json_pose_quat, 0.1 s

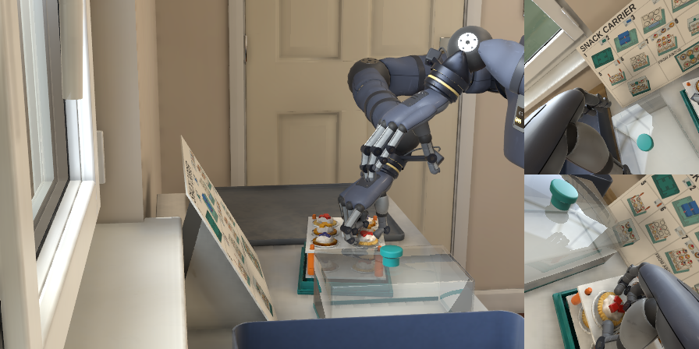R 528 145 863, 0 0 -100, 91 42 0, 25, tips 17 20 106, 16 74 107, 6 45 64, -10 42 58, -22 41 52. L 534 321 1052, 0 0 -100, -100 0 0, 96, tips 15 12 123, 21 -106 124, 4 -106 125, -13 -107 122, -28 -104 102. Base. Camera 1061 1617 1411, -21 -94 -26, -98 22 0
{"right": {"position": [0.528, 0.145, 0.863], "rotation": [0.000, -0.537, -0.843, -0.003], "gripper": 0.025, "thumb": [0.017, 0.020, 0.106], "index": [0.016, 0.074, 0.107], "middle": [0.006, 0.045, 0.064], "ring": [-0.010, 0.042, 0.058], "little": [-0.022, 0.041, 0.052]}, "left": {"position": [0.534, 0.321, 1.052], "rotation": [0.001, 0.708, -0.707, 0.000], "gripper": 0.096, "thumb": [0.015, 0.012, 0.123], "index": [0.021, -0.106, 0.124], "middle": [0.004, -0.106, 0.125], "ring": [-0.013, -0.107, 0.122], "little": [-0.028, -0.104, 0.102]}, "base": [0.000, 0.000, 0.000]}

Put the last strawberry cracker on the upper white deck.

{"right": {"position": [0.528, 0.145, 0.860], "gripper": 0.026, "thumb": [0.016, 0.018, 0.107], "index": [0.016, 0.076, 0.107], "little": [-0.021, 0.040, 0.053]}, "left": {"position": [0.534, 0.320, 1.052]}}
